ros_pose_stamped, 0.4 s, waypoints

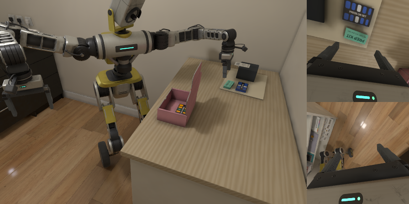R 375 -444 153, 0 0 -100, 0 -100 0, 110. L 289 544 98, 13 10 -99, 62 -78 0, 108. Base. Camera 1097 -290 600, -75 34 -56, 40 92 2
right_pose: {position: {x: 0.3755, y: -0.4444, z: 0.1531}, orientation: {x: -1.000, y: 0.000, z: 0.000, w: 0.000}}
right_gripper: {position: 0.1100}
left_pose: {position: {x: 0.2894, y: 0.5444, z: 0.0975}, orientation: {x: -0.941, y: -0.328, z: -0.080, w: 0.028}}
left_gripper: {position: 0.1077}
base: {forward: 0.0000, left: 0.0000, turn_left: 0.000}

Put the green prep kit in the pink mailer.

right_pose: {position: {x: 0.3757, y: -0.4446, z: 0.1531}, orientation: {x: -1.000, y: 0.000, z: 0.000, w: 0.000}}
left_pose: {position: {x: 0.2973, y: 0.5643, z: 0.0683}, orientation: {x: -0.942, y: -0.324, z: -0.080, w: 0.028}}
base: {forward: -0.0001, left: 0.0000, turn_left: 0.000}
